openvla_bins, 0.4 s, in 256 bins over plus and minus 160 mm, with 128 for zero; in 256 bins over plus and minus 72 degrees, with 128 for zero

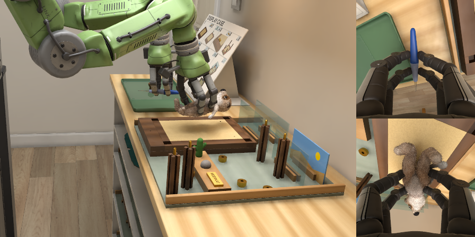R 58 -38 1132, 22 86 45, -52 -29 80, 40, tips 18 -26 146, 18 29 147, -18 22 146, -18 -22 146. L -47 -87 1313, 5 90 43, -14 43 -89, 9, tips 18 9 146, 18 -16 147, -18 -13 146, -18 11 146. Base. Camera 455, 7 -94 -34

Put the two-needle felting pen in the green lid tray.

120 146 126 129 154 139 50 128 128 128 128 128 128 128 128 128 128 128 128 125 130 172 121 97 128 0 128 128 128 128 128 128 128 128 128 128 128 128 128 128 128
